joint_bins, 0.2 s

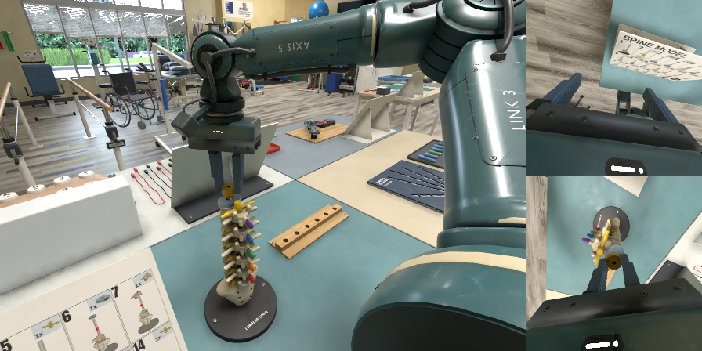R joints -31 137 41 101 -52 83 -88, 433 -266 320, 0 0 -100, 81 58 0, 25. L joints 147 61 -116 108 -57 106 -135, 361 298 380, 0 0 -100, 0 -100 0, 110. Torso joints 325. Base. Head -41 28. Camera 98 -60 542, 67 -58 -46, -65 -76 0

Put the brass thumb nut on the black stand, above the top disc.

129 127 128 129 128 127 212 45 128 128 128 128 128 128 128 255 128 128 128 128 128 128
